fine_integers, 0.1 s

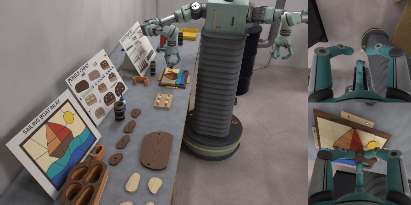R 374 -311 90, 0 0 -100, -99 15 0, 24, tips 0 -20 132, 17 9 133, -18 9 133. L 358 359 224, 0 0 -100, 61 -79 0, 33, tips 0 24 133, 21 -12 133, -21 -13 133. Base. Camera 2134 83 981, -80 -23 -55, -28 96 0
37432,-31099,9003,-20527,23764,-49,2379,0,-1981,13206,1740,944,13263,-1769,950,13289,35833,35861,22412,-29704,-10161,-3,3270,0,2437,13303,2106,-1197,13267,-2091,-1269,13290,0,0,0

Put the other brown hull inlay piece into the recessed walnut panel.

39294,-27739,6388,-22622,21792,-38,872,0,-1920,13180,1349,930,13069,-1459,837,13158,35823,35875,22407,-29714,-10164,-20,3325,0,2432,13303,2110,-1208,13260,-2109,-1283,13298,6,0,0
